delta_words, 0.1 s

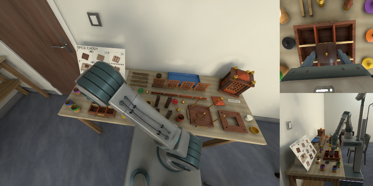R -273 685 384, 3 98 20, 99 -1 -14, 76. Base. Head 9 56. Camera 738, 0 83 56, 100 0 0

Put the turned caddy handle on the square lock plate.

R right 1 up 7 away 1
